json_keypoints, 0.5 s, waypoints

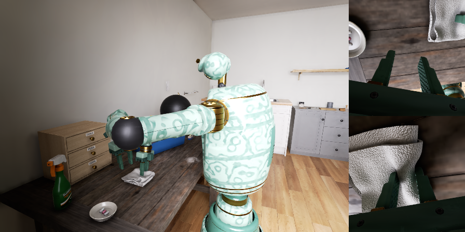R 477 99 20, 0 18 -98, -4 -98 -18, 27. L 441 287 161, 0 -15 -99, -28 -95 14, 39. Base. Camera -95 922 539, 42 -89 -19, -91 -42 0
{"right": {"points": [476.3, 77.2, 138.4, 477.8, 122.4, 24.8, 476.1, 76.1, 16.1]}, "left": {"points": [440.8, 305.2, 279.8, 432.7, 259.3, 165.3, 449.1, 315.4, 156.9]}, "base": [0.0, 0.0, 0.000]}

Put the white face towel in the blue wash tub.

{"right": {"points": [476.7, 75.9, 136.2, 478.1, 117.7, 21.9, 476.7, 77.9, 14.6]}, "left": {"points": [441.2, 305.3, 279.6, 433.1, 259.4, 165.1, 449.5, 315.5, 156.7]}, "base": [0.2, 0.0, 0.000]}
